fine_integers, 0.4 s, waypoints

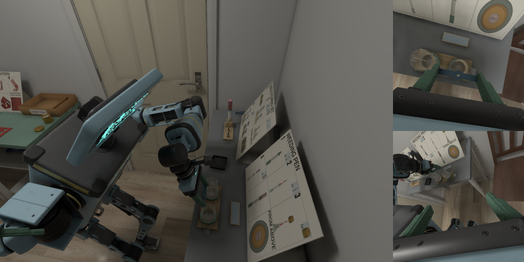R 219 -377 324, 61 49 -62, 29 -87 -40, 110. L 506 -21 149, 43 4 -90, 8 -100 -1, 75. Base. Camera 615 -440 782, -22 75 -62, 97 24 -5
21863,-37718,32430,-24506,-1728,-9789,11000,50595,-2109,14949,-30354,-1210,-6963,7532,0,0,0

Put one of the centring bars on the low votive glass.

21867,-37656,32450,-24499,-1731,-9794,11000,50739,-3009,11544,-30391,-1192,-7016,6753,0,12,0
